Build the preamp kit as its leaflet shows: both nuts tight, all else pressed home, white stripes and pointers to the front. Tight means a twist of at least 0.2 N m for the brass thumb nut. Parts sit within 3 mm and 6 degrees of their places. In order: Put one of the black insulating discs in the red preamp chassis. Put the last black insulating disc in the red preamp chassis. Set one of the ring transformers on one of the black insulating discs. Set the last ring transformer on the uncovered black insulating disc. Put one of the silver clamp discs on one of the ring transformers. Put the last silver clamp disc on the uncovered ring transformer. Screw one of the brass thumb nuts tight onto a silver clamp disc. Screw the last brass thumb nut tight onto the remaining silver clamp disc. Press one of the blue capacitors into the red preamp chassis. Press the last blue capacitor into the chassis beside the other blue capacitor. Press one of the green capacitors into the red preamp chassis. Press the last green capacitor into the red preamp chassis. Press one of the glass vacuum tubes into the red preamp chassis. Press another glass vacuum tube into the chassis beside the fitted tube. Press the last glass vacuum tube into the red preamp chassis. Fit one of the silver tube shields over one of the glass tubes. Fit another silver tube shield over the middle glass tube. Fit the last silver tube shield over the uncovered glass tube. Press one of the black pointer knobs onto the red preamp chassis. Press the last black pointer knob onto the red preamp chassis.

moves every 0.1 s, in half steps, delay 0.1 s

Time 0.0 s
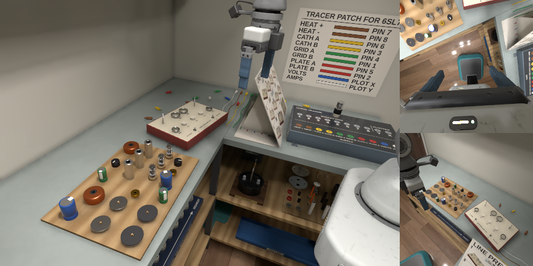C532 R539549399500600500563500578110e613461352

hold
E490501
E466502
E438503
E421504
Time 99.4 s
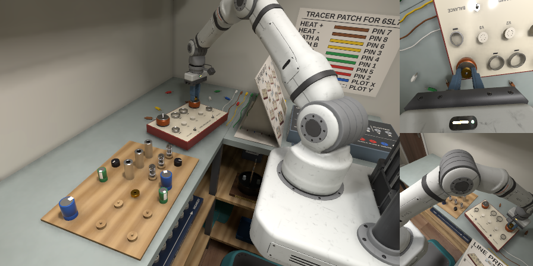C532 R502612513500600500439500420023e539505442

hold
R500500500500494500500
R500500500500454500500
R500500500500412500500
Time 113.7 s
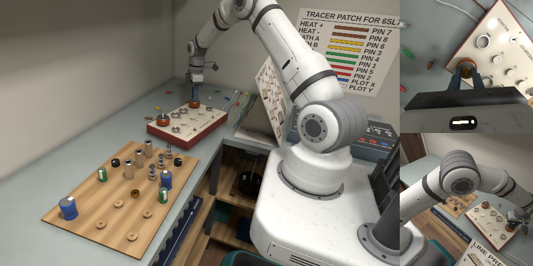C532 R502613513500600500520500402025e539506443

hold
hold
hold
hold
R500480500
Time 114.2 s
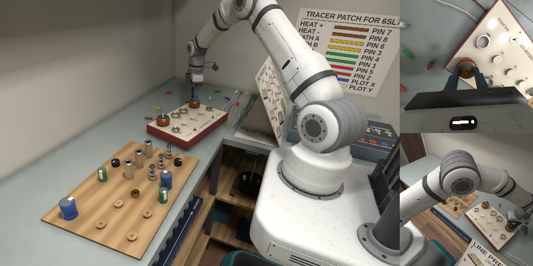C532 R502613513500600500520500402036e539506443

R500462497
R496460483500498500500
R491472465500494500500
R486482453500482500500
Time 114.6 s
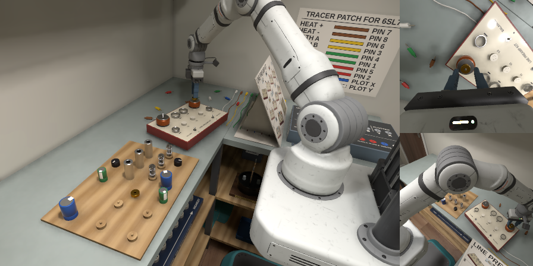C532 R501607511500600500520500402036e539502440

R486486447500470500500
R484490446500464500500
R486494447500464500500
R486496447500462500500
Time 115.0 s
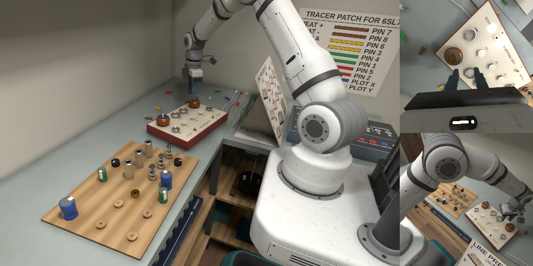C532 R498604501500600501539501408036e539495433

R486496447497462500500
R486496447497462500500
R486496447500462500500
R486496447500462500500
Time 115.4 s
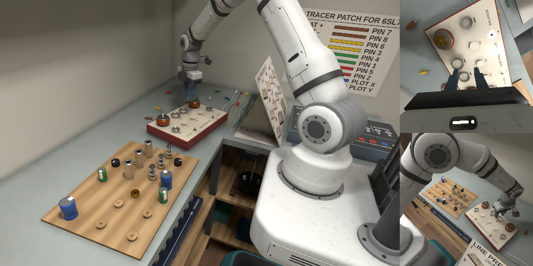C532 R495603489500600500563500423036e538490427

R486498447500462500500
R485498448500462500500
R485498448500462500500
R484498446499462499500
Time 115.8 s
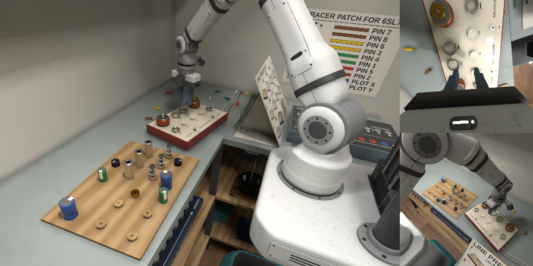C532 R491603478500600501583500444036e537486421

R486498447497462500500
R486500447499462501500
R486500447500464500500
R486500447500464500500
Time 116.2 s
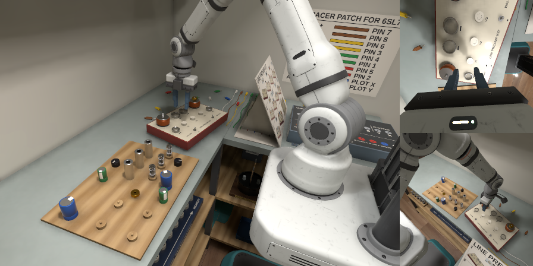C532 R488603466500600500596500470036e536483415

R485500448500462500500
R486500447500462500500
R484500446500462500500
R485502448499462501500
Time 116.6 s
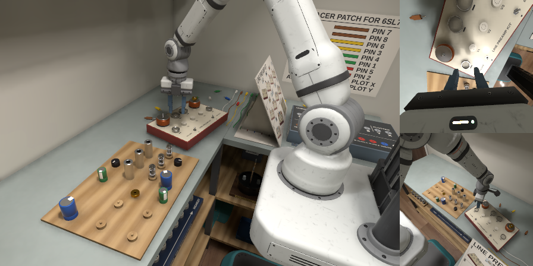C532 R485603454500600501600500498036e534480409

R485502448497462500500
R486502447499462499500
R486502447500462500500
R486502447500462500500
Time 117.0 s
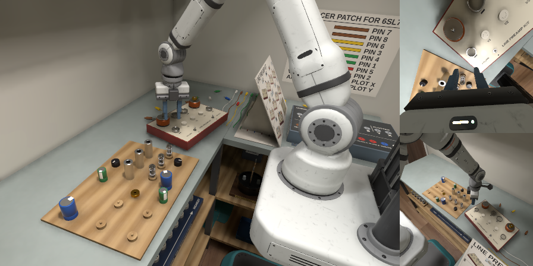C532 R481603443500600500596500527036e533478403

R486502447500462500500
R486504447500462500500
R485504448499462501500
R486504447499462501500
